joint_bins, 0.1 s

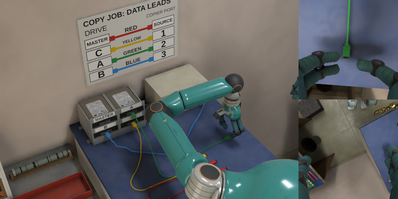R joints 162 73 -77 100 140 -115 -14, 334 -164 324, 0 0 -100, 0 100 0, 126, tips 0 -75 146, 12 74 147, -12 74 147. L joints 113 53 -64 104 98 -99 -75, 477 81 34, -1 1 -100, 88 47 0, 26, tips 0 22 129, 12 -21 131, -12 -21 131. Torso joints 380. Base. Camera -852 407 1290, 78 -1 -63, -4 -100 -4

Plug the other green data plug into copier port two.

128 128 128 128 128 128 128 255 128 128 128 128 128 128 128 128 128 128 128 128 127 128 128 128 51 128 128 128 128 128 128 128 128 128 128 128 128 128
